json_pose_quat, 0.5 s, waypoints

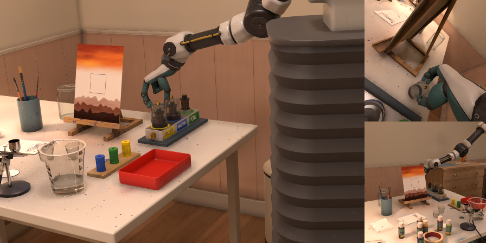R 485 -565 792, 0 0 -100, 94 -34 0, 39, tips 16 19 124, 24 74 125, 6 73 125, -10 43 56, -22 42 51. Base. Camera 205 1306 1338, 10 -95 -31, -99 -9 -6
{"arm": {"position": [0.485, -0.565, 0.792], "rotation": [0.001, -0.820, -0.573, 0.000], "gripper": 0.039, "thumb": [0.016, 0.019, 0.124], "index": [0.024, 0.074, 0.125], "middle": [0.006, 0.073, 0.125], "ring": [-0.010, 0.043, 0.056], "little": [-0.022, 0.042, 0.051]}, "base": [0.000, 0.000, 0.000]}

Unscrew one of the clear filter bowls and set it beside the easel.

{"arm": {"position": [0.484, -0.564, 0.799], "rotation": [0.001, -0.819, -0.573, 0.000], "gripper": 0.049, "thumb": [0.016, 0.013, 0.125], "index": [0.024, 0.079, 0.126], "middle": [0.006, 0.078, 0.126], "ring": [-0.010, 0.044, 0.056], "little": [-0.021, 0.042, 0.051]}}
